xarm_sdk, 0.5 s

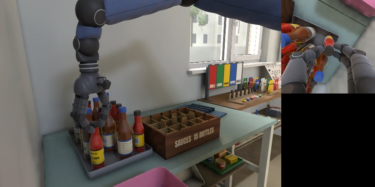R 700 284 172, 0 0 -100, -9 100 0, 29, tips 0 -26 177, 15 26 178, -15 25 178. Base. Camera 206 560 387, 68 -70 -21, -72 -69 -4
arm.set_servo_cartesian([699.7, 283.9, 172.5, -179.9, 0.2, -174.7])
arm.set_gripper_position(160)
arm.move_thumb(0.0, -25.8, 176.8)
arm.move_index(15.2, 25.5, 178.3)
arm.move_middle(-15.2, 25.4, 178.0)
base.move(0.0, 0.0, 0.0)

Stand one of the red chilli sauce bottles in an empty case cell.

arm.set_servo_cartesian([699.7, 284.1, 165.2, -180.0, 0.3, -174.7])
arm.set_gripper_position(0)
arm.move_thumb(0.0, 4.1, 163.8)
arm.move_index(15.2, 2.1, 170.2)
arm.move_middle(-15.2, 2.5, 170.1)
